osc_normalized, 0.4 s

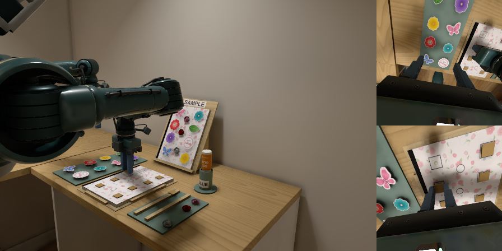R 450 40 32, 1 0 -100, -1 -100 0, 21. L 419 205 182, 0 0 -100, -1 -100 0, 72. Base. Camera -149 -717 419, 76 61 -23, 63 -78 2

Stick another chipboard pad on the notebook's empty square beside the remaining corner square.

[-0.001, -0.009, -0.068, 0.000, 0.000, 0.000, 0.67, 0.000, 0.000, 0.000, 0.000, 0.000, 0.000, -0.31, 0.000, 0.000, 0.000]
